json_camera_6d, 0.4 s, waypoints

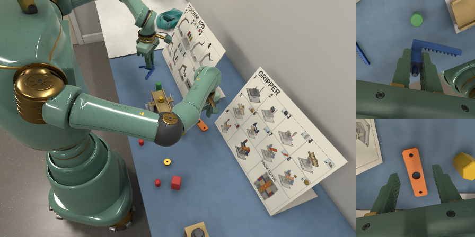R 98 -5 1021, -1 64 77, -85 40 -35, 50. L -122 -238 1096, -1 63 78, -39 71 -58, 15. Base. Camera 847, 0 -64 -77
{"right": {"position": [0.098, -0.005, 1.021], "rotation": [0.532, 0.652, -0.540, -0.847, 0.402, -0.349], "gripper": 0.050}, "left": {"position": [-0.122, -0.238, 1.096], "rotation": [0.919, 0.312, -0.242, -0.394, 0.713, -0.580], "gripper": 0.015}, "base": [0.000, 0.000, 0.000]}

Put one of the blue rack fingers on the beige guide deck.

{"right": {"position": [0.098, -0.005, 1.021], "rotation": [0.532, 0.653, -0.539, -0.847, 0.402, -0.349], "gripper": 0.050}, "left": {"position": [-0.091, -0.181, 1.053], "rotation": [0.978, -0.159, 0.133, 0.208, 0.761, -0.614], "gripper": 0.008}, "base": [0.000, 0.000, 0.000]}
